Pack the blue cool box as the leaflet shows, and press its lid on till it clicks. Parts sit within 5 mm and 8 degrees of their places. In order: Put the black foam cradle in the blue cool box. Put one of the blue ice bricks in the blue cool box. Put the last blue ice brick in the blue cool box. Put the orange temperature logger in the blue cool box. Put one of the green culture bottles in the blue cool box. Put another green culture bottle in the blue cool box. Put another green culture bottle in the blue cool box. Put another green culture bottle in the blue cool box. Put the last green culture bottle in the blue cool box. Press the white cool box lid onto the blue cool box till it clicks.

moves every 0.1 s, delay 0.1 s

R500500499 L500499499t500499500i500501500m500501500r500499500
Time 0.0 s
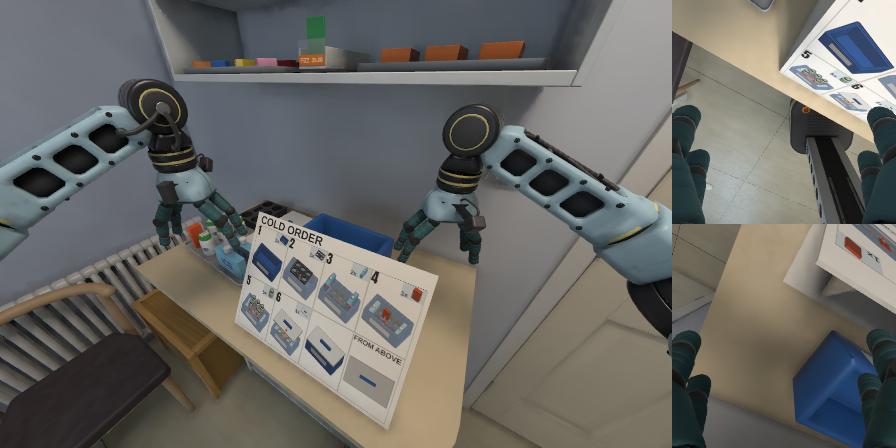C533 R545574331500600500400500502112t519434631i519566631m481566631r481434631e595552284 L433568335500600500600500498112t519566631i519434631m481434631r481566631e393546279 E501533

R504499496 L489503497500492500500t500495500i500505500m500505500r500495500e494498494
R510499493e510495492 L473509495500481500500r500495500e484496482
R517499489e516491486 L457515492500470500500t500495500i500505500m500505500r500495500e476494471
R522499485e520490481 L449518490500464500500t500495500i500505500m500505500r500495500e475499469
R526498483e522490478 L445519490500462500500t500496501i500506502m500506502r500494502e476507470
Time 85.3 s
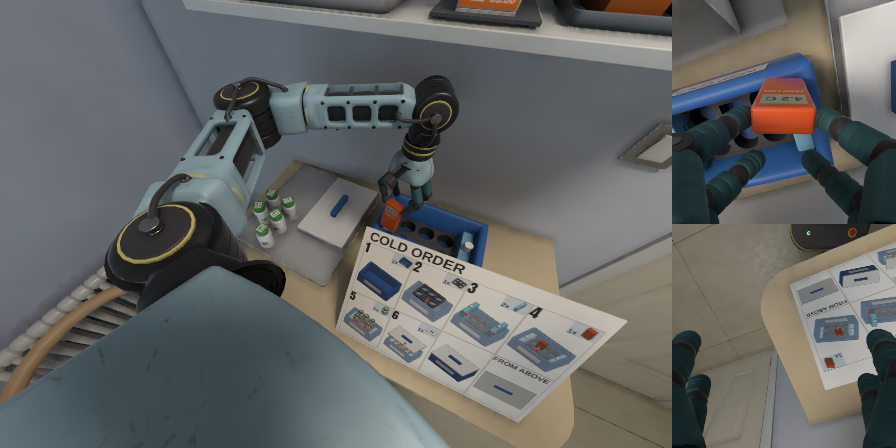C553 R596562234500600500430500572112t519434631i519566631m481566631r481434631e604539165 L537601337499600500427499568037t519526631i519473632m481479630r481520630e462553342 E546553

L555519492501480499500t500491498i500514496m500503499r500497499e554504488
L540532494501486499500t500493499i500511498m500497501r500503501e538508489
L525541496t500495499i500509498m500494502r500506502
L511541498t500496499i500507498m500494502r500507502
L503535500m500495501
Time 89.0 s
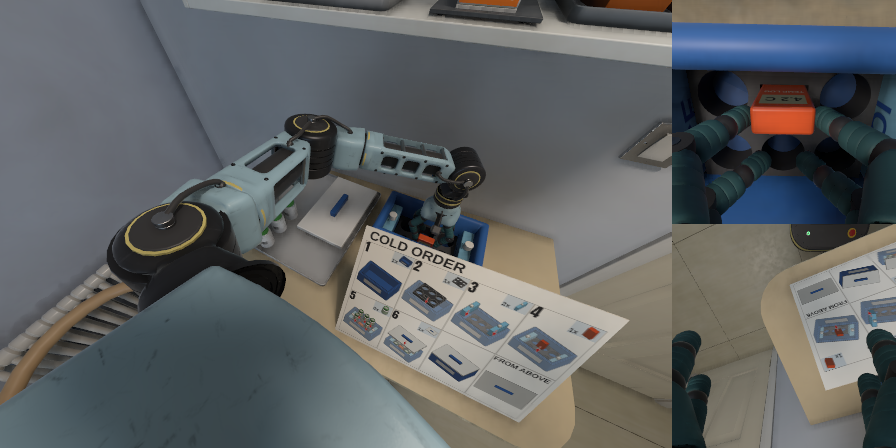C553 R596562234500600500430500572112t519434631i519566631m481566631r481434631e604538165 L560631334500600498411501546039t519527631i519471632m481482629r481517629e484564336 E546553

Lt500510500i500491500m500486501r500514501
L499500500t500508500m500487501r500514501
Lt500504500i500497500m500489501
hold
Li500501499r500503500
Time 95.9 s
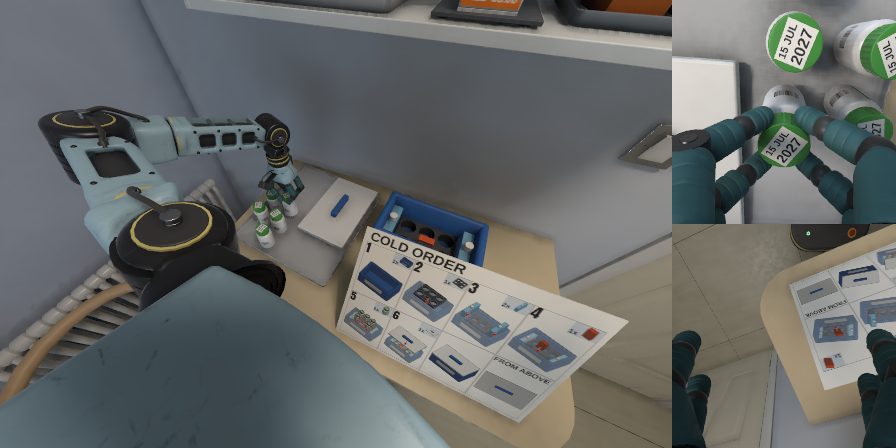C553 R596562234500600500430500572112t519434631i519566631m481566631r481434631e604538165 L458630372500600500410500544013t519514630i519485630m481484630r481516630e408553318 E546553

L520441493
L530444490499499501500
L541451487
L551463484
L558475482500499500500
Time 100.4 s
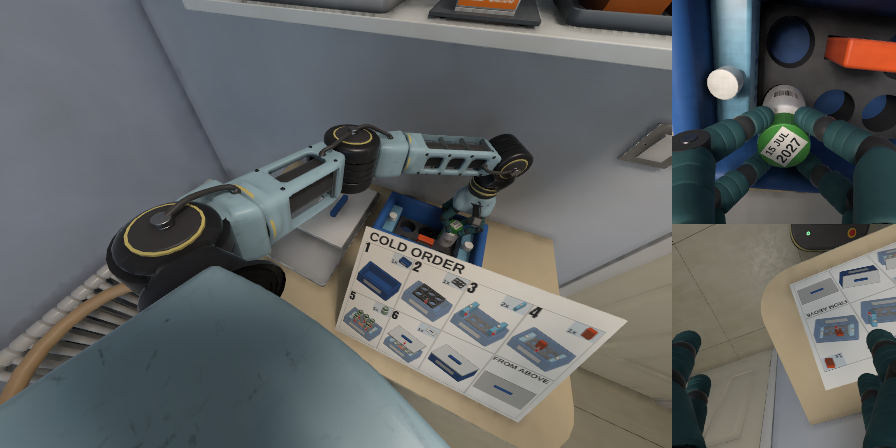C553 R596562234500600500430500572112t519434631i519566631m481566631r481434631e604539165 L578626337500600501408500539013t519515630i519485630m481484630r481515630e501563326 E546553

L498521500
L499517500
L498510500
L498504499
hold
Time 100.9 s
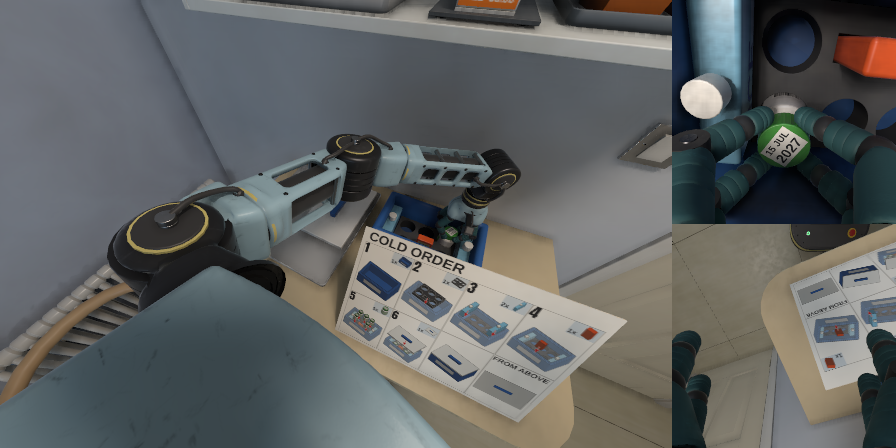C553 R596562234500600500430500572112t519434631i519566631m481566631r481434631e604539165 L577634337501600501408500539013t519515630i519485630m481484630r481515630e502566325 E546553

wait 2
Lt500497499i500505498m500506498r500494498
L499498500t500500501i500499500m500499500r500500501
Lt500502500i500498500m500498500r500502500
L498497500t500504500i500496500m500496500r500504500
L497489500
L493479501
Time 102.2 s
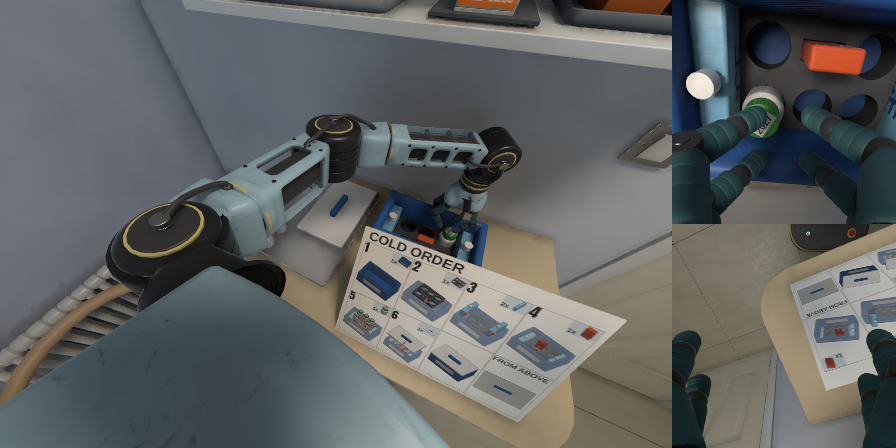C553 R596562234500600500430500572112t519434631i519566631m481566631r481434631e604539165 L570620339502600502408501539023t519520631i519480630m481480631r481520630e492560333 E546553

L432490510
L431495511i500499501
L431498511499501501500
L431500511
L431500510
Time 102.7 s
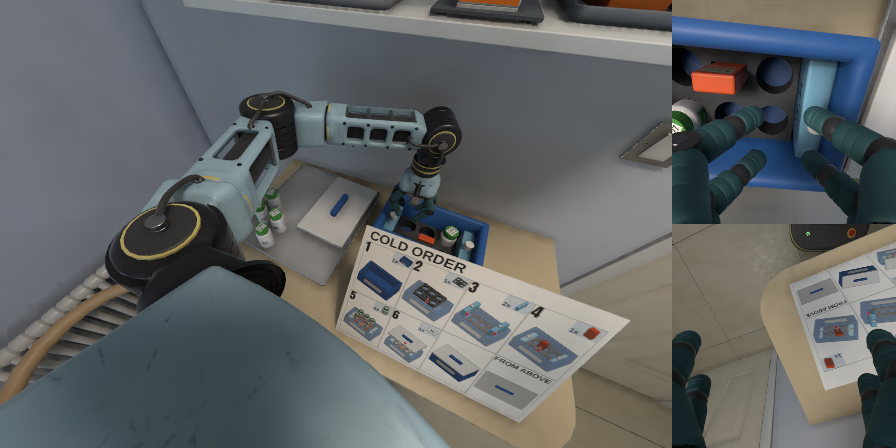C553 R596561234500600500430500572112t519434631i519566631m481566631r481434631e604539165 L541615343502600502408501540027t519521631i519478631m481479631r481521631e464557341 E546553

L431500510
L431500511
L431500511499501502500
L431500511
L431500510
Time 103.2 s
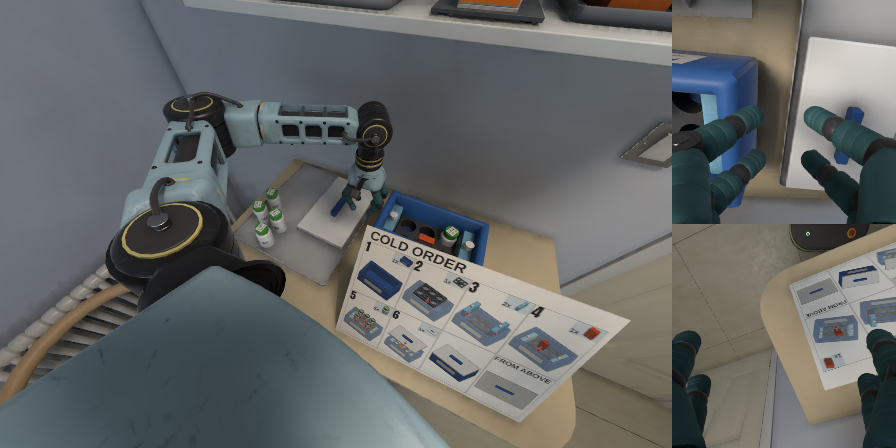C553 R596561234500600500430500572112t519434631i519566631m481566631r481434631e604539165 L512615348501600501409501541027t519521631i519478631m481479631r481521631e435556337 E546553

L431500510499501501500
L431500510
L431500510
L432500510
L432502510500501501500
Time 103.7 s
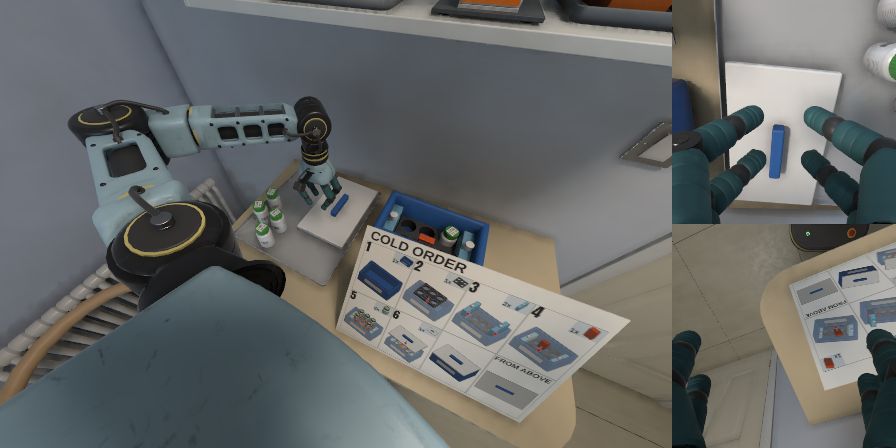C553 R596561234500600500430500572112t519434631i519566631m481566631r481434631e605539165 L482615353501600500409501542027t519521631i519478631m481479631r481521631e411554323 E546553

L433505510
L435509510e476495464
L447516508
L461521505
L478517502
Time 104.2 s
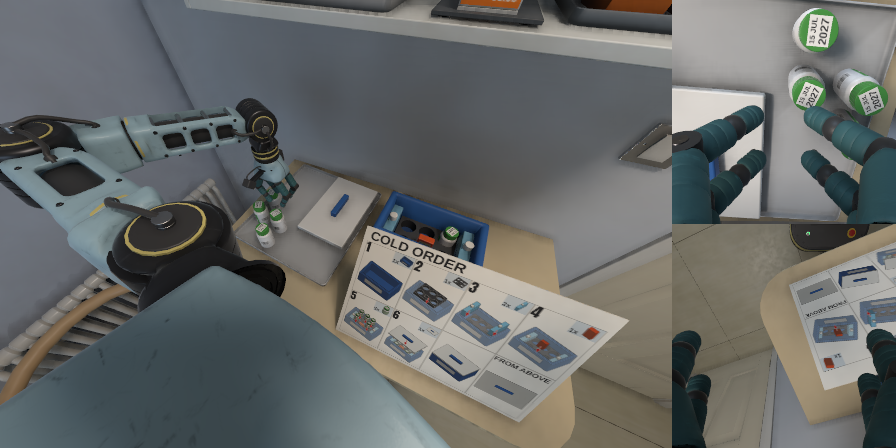C553 R596562234500600500430500572112t519434631i519566631m481566631r481434631e605539165 L454619358501600500410501543027t519521631i519478631m481479631r481521631e399551306 E546553

L490508500500500501500
hold
hold
L500499499
L500501499t500503500i500497499m500497500r500503500
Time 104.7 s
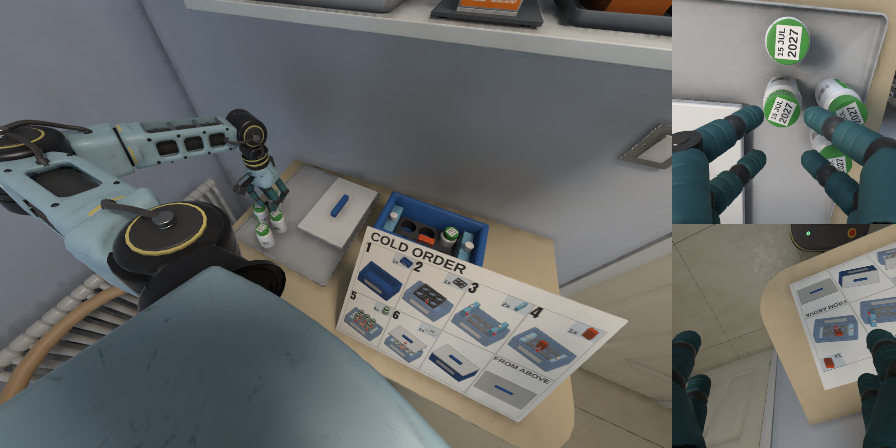C553 R596562234500600500430500572112t519434631i519566631m481566631r481434631e605539165 L449623358500600500410500543027t519521631i519478631m481479631r481521631e398551304 E546553

L501512499
L501524499
L501531498500501501500i500499500
L501531498
L500526498
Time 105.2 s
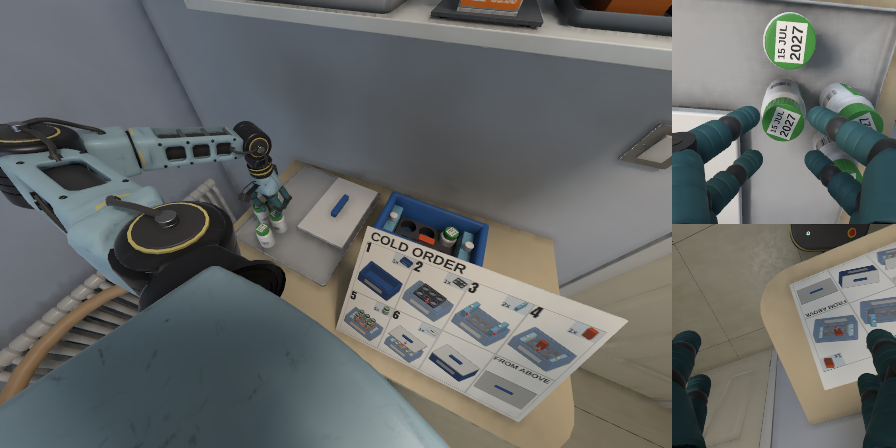C553 R596562234500600500430500572112t519434631i519566631m481566631r481434631e605539165 L449632358499600499410500543032t519524631i519475631m481476631r481524631e399551306 E546553

L500519498
L499510499
L499504499
hold
hold
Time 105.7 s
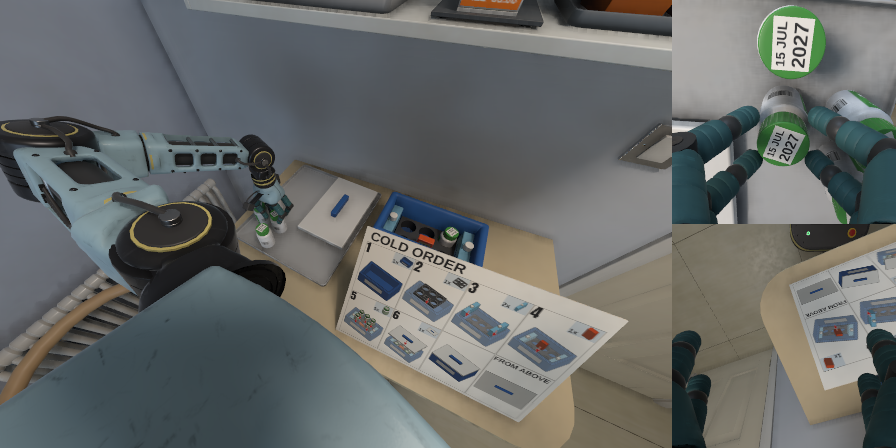C553 R596562234500600500430500572112t519434631i519566631m481566631r481434631e605539165 L449638358499600500410499544033t519524631i519475631m481476631r481524631e401551309 E546553

hold
hold
hold
L501499498
L502499498
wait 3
Lt500495500i500505500m500505500r500495500
Lt500489500i500511500m500511500r500489500
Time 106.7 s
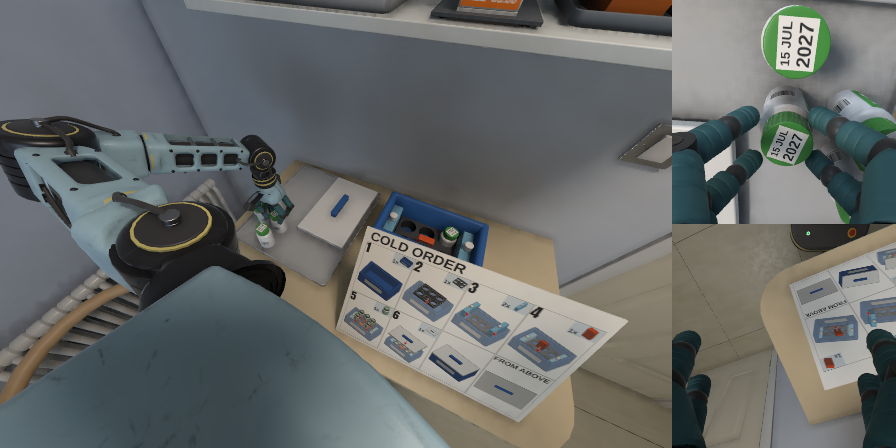C553 R596562234500600500430500572112t519434631i519566631m481566631r481434631e605539165 L450638358499600500410499543033t519524631i519475631m481476631r481524631e401551309 E546553

Lt500489500i500511500m500511500r500489500
Lt500498499i500504499m500504499r500496499
Lt500498498i500506497m500507497r500493497
Lt500494497i500511495m500512495r500489495
L499498499m500511496
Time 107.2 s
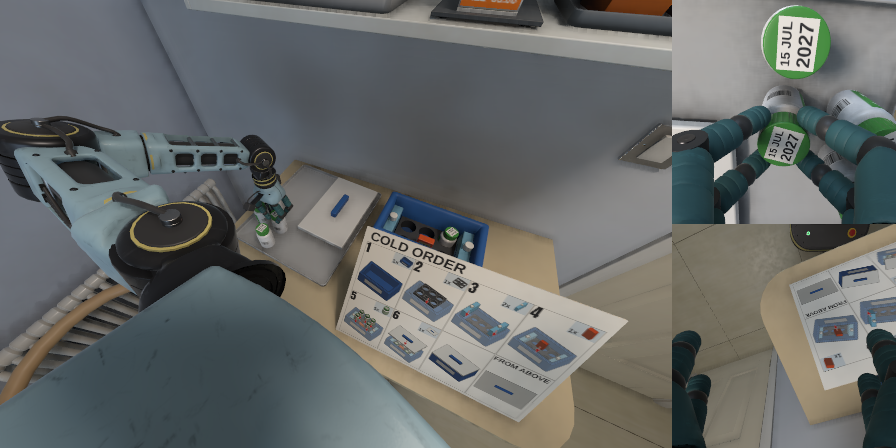C553 R596562234500600500430500572112t519434631i519566631m481566631r481434631e605539165 L450638358499600500410499544017t519517630i519484630m481483631r481516631e401551309 E546553

L500490498i500508497
L500479498e494501491
L503464498e494502490
L507452498
L514444498
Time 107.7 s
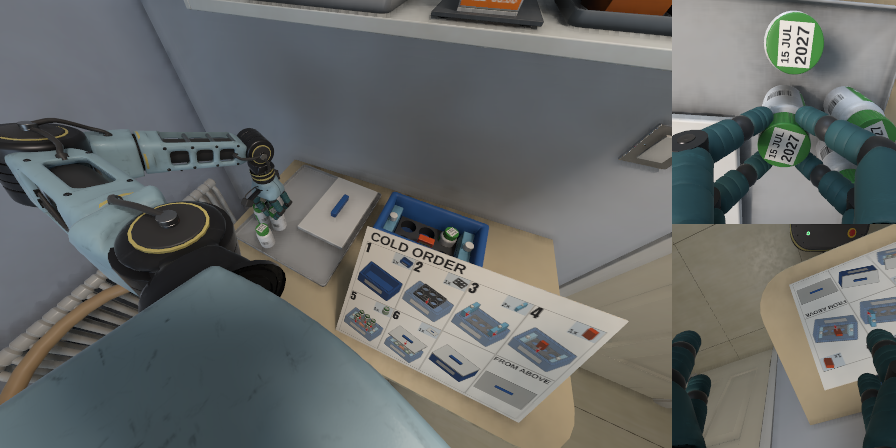C553 R596562234500600500430500572112t519434631i519566631m481566631r481434631e605539165 L450632358499600500410499544014t519515630i519485630m481484630r481515630e399552306 E546553

L521441496500500500500
L533445495
L544452493
L555465492500501500500
L562477491
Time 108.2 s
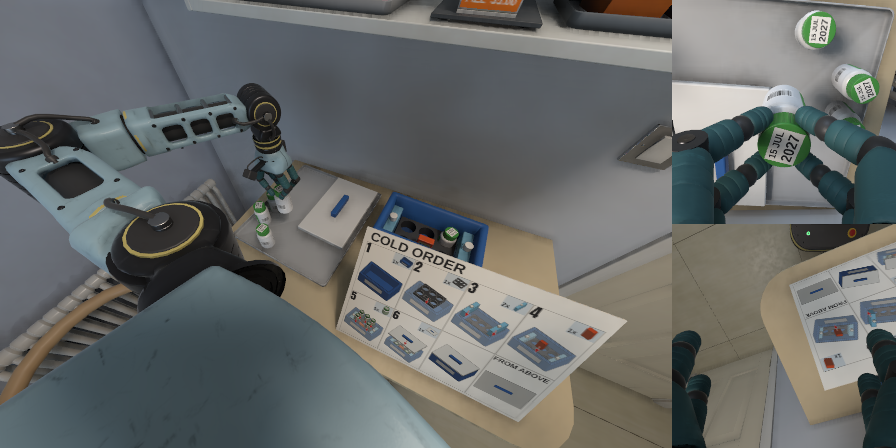C553 R596563234500600500430500572112t519434631i519566631m481566631r481434631e605539165 L461609357499600501410499543014t519515630i519485630m481484630r481515630e401552309 E546553

L566488490
L567494490499501499500
L567498490
L567499489
L568500489
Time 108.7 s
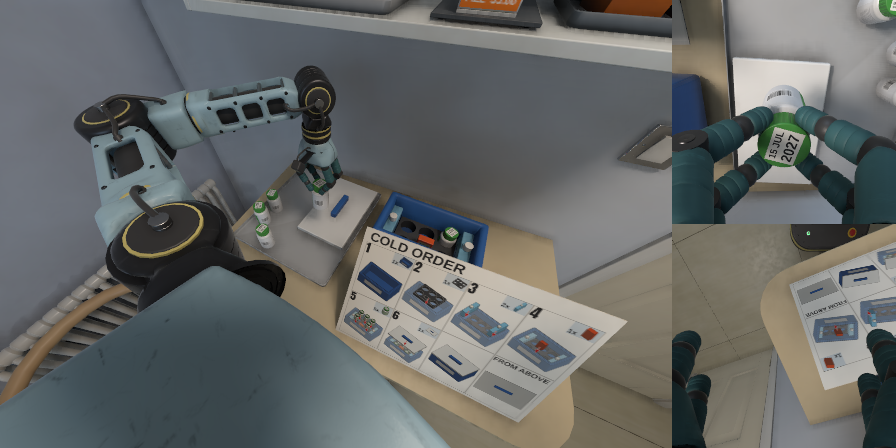C553 R596563234500600500430500572112t519434631i519566631m481566631r481434631e604539165 L489603353499600500411499545014t519515630i519485630m481484630r481515630e418553328 E546553

Re500500501 L568499489501501499500e559502528
L568499490
L568499490
L567500490
L567500490500501498500
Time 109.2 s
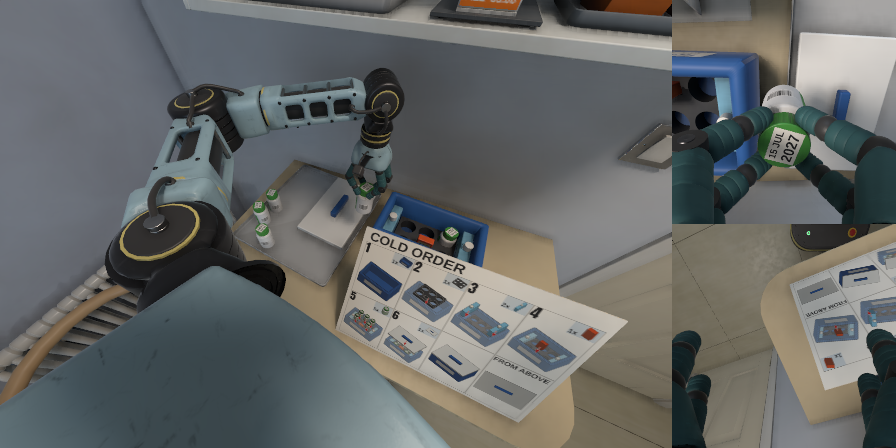C553 R596562234500600500430500572112t519434631i519566631m481566631r481434631e604539165 L519603349499600500411499545014t519515630i519485630m481484630r481515630e444555340 E546553

L567501490
L567503490
L565510491501501499500
L562519491
L552531492
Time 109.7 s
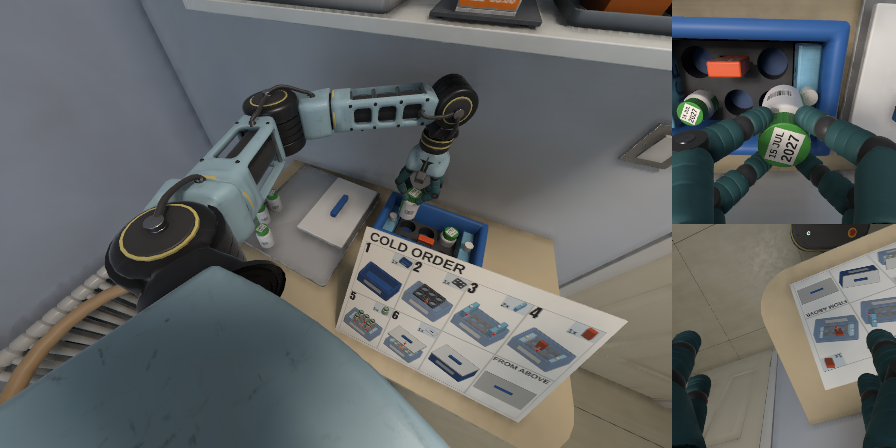C553 R596562234500600500430500572112t519434631i519566631m481566631r481434631e604539165 L548604346499600499411499546014t519515630i519485630m481484630r481515630e472556340 E546553

L540540494501501498500
L524541497
L511535499
L503523500
hold
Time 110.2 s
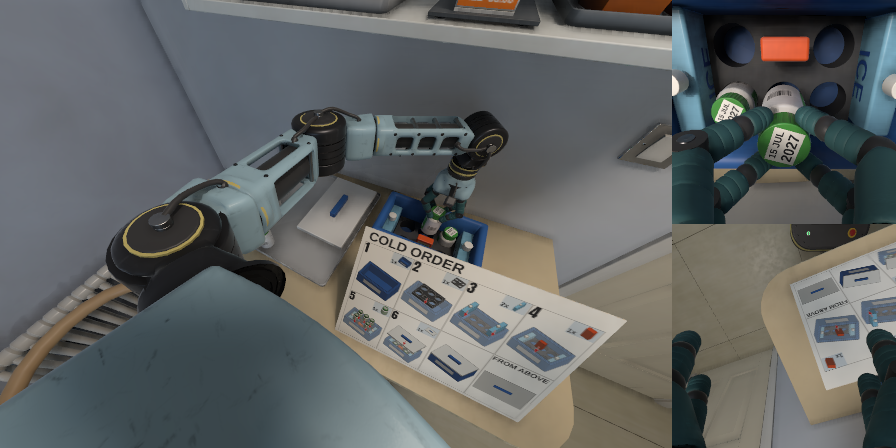C553 R596562234500600500430500572112t519434631i519566631m481566631r481434631e603539165 L565619343499600499412500547014t519515630i519485630m481484630r481515630e489561334 E546553

hold
hold
hold
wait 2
L497499501
hold
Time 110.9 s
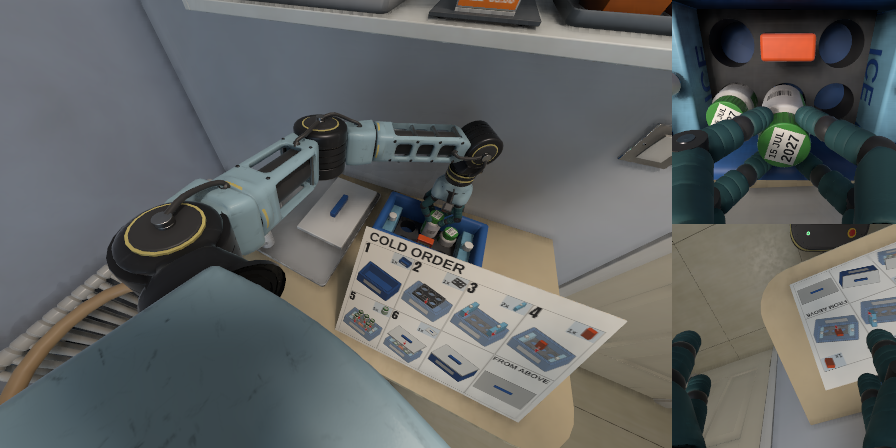C553 R596562234500600500430500572112t519434631i519566631m481566631r481434631e604539165 L565622343500600500412500547014t519515630i519485630m481484630r481515630e489563334 E546553

hold
hold
hold
L499503500i501508498m501510496r501490497
L499507501501499500500
L499510501
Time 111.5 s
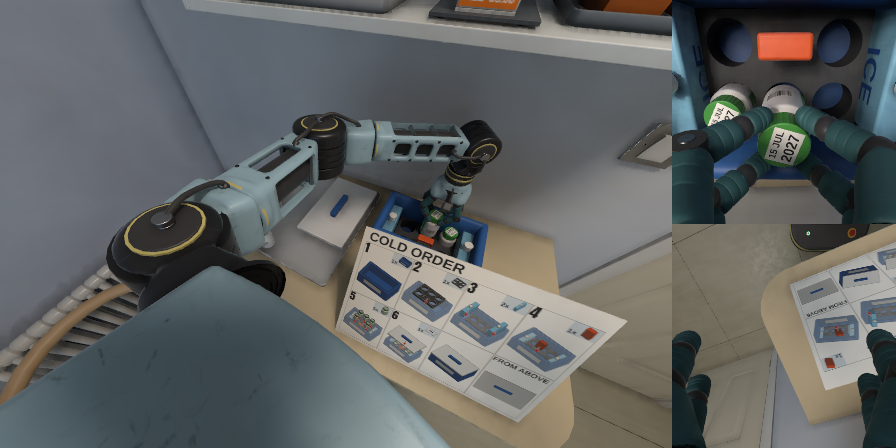C553 R596562234500600500430500572112t519434631i519566631m481566631r481434631e604539165 L565622344500600500412500547014t519515630i519485630m481484630r481515630e489563334 E546553

L499512501
L499517500
L499522500
L498521499500500500500
L498517499
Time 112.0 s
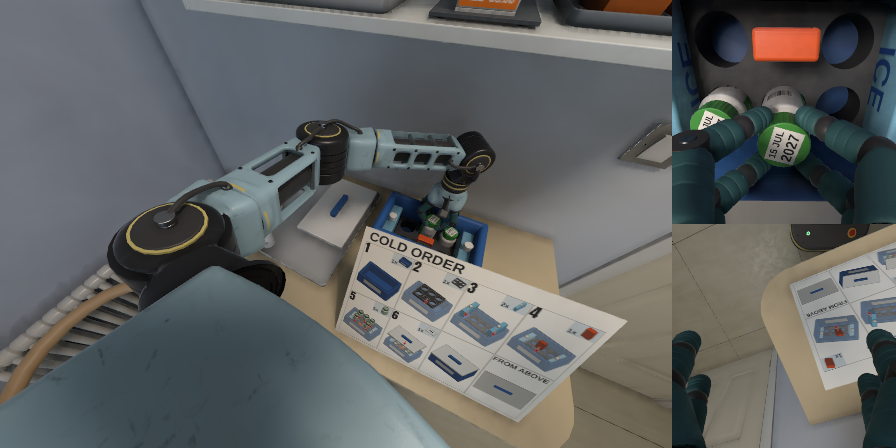C553 R596562234500600500430500572112t519434631i519566631m481566631r481434631e604539165 L565629344500600501412500547014t519515630i519485630m481484630r481515630e489566333 E546553

L499510499
hold
hold
hold
hold
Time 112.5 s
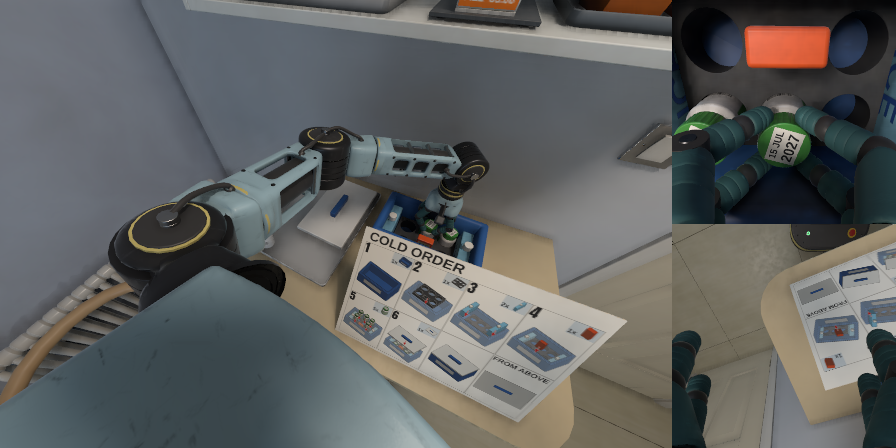C553 R596562234500600500430500572112t519434631i519566631m481566631r481434631e604539165 L565634344500600501412500547014t519515630i519485630m481485630r481515630e490568333 E546553

L498500500t499497499i501506498m501508497r501493497
L498499500t500499499i500502499m500503499r500498499
Lt500501500i500499500m500499500r500501500
L498498500t500503500i500497500m500497500r500503500
L497490500i500497500m500497500
L495479500
L486467499
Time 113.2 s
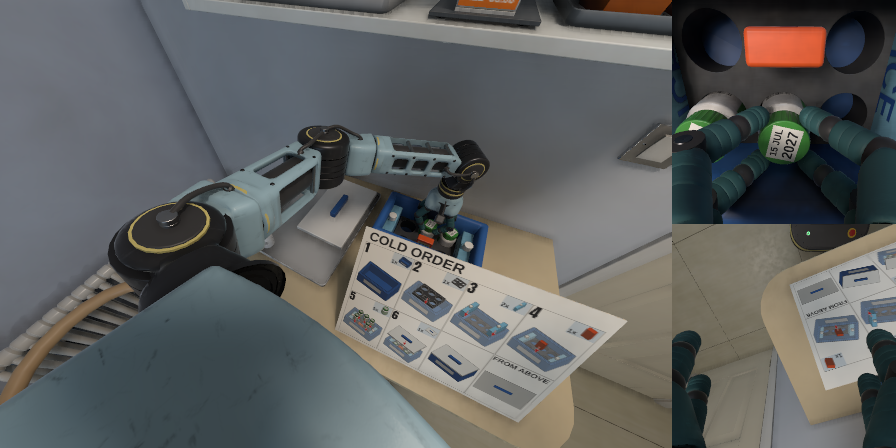C553 R596562234500600500430500572112t519434631i519566631m481566631r481434631e604539165 L565632344500600501412500547020t519518630i519482630m481481630r481518630e489567333 E546553

L474462500
L458465500t500501500i500498500m500499500r500502500e460482518
L446472500t500502501m500498501
L438482500i500498501r500502501
L435489500499499501500t500502501
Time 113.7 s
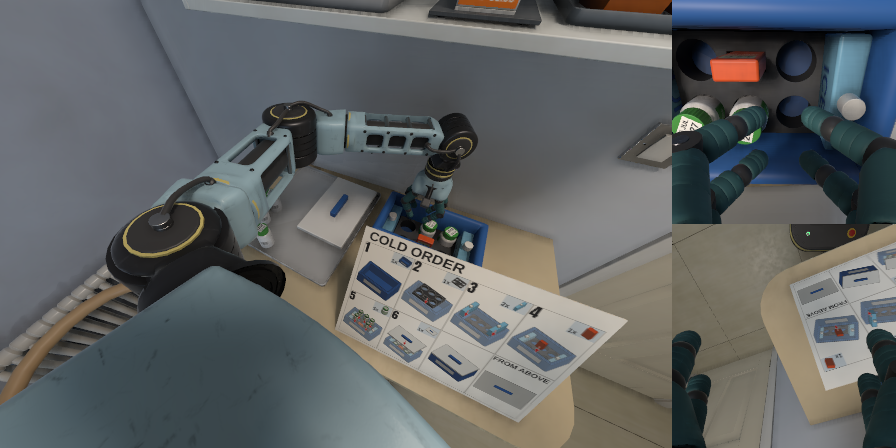C553 R596562234500600500430500572112t519434631i519566631m481566631r481434631e604539165 L550618344501600502412500547024t519520630i519480630m481480631r481520630e475560339 E546553

L433495500
L433498500r500501500
L433500499
L433500499
L433500499499499501500
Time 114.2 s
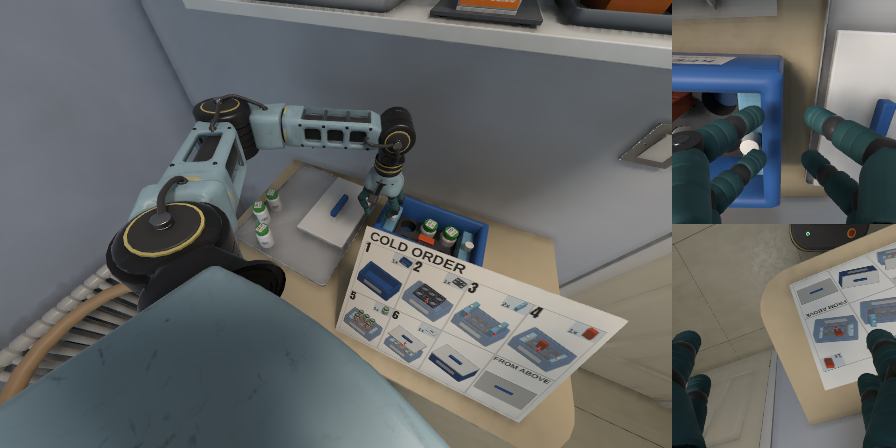C553 R596562234500600500430500572112t519434631i519566631m481566631r481434631e604539165 L522616344501600501411500546026t519521631i519479631m481479631r481522631e447558341 E546553

L433500500
L433500500499499501500
L433500499
L433500499499499501500
L434500499
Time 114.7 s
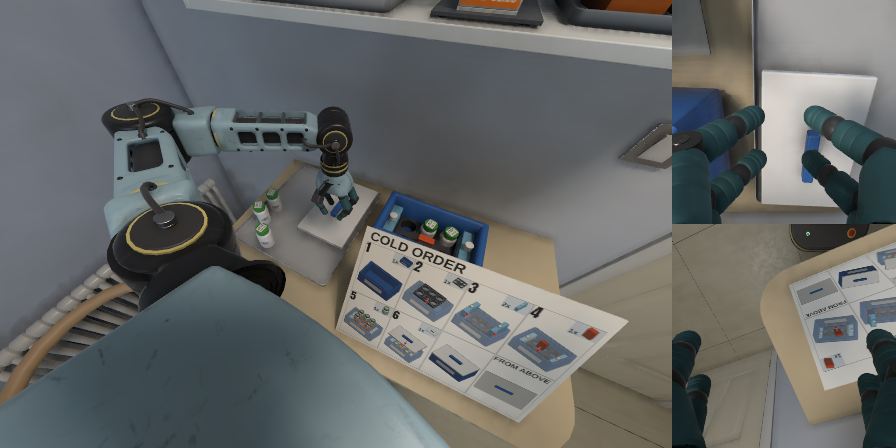C553 R596562234500600500430500572112t519434631i519566631m481566631r481434631e604539165 L493616344501600501411501545026t519521631i519479631m481479631r481522631e420555330 E546553

L433500499
L433500499
L433500499499499501500e466490448
L434502499e472492448
L435505499e478493450
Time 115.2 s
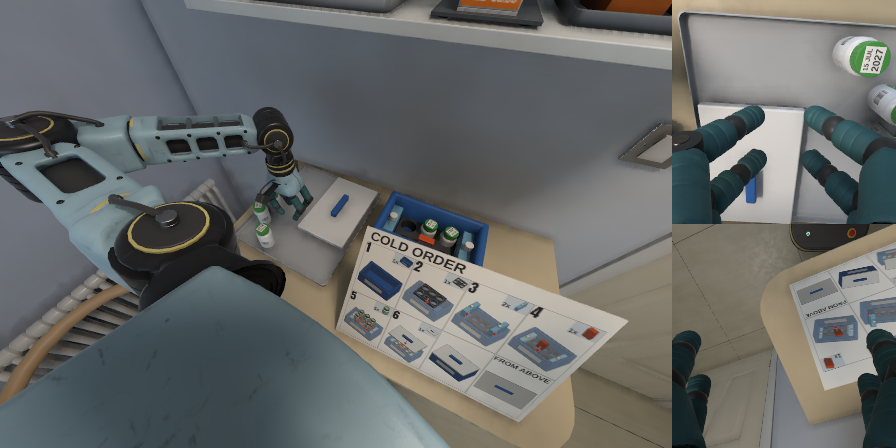C553 R596562234500600500430500572112t519434631i519566631m481566631r481434631e605539165 L464616344501600500410501544026t519521631i519479631m481479631r481522631e400550308 E546553

L438510499500499501500e484493455
L449516499e489495465
L463520499
L479516499
hold
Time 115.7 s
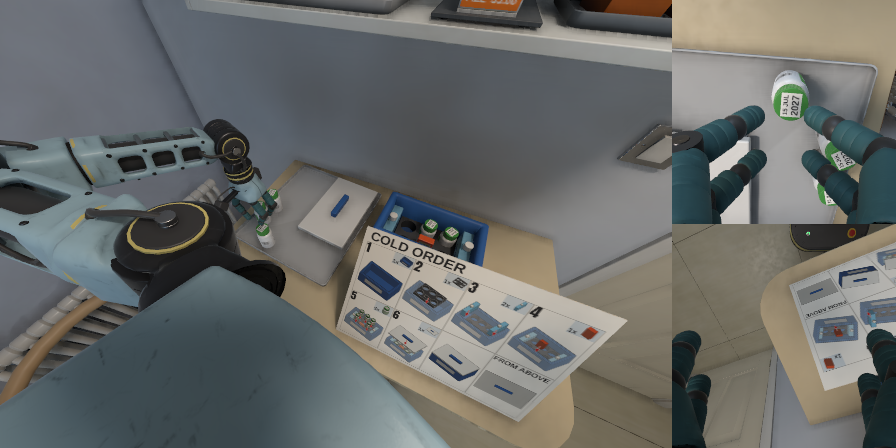C553 R596562234500600500430500572112t519434631i519566631m481566631r481434631e605539165 L442623344501600500410501543026t519521631i519479631m481479631r481522631e393548290 E546553

hold
hold
hold
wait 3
L501499498
hold
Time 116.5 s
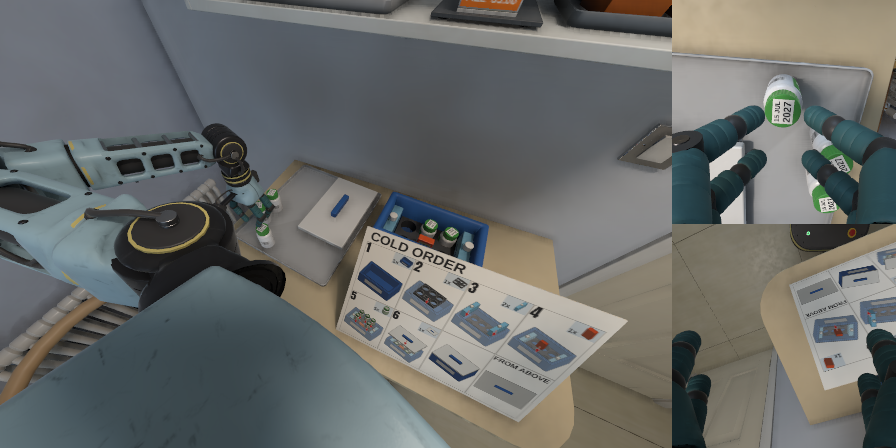C553 R596562234500600500430500572112t519434631i519566631m481566631r481434631e605539165 L441624344500600500410500543026t519521631i519479631m481479631r481522631e393547289 E546553

hold
hold
L499513499t500503500i500497500m500497500r500503500
L499525499
L499532500m500497500
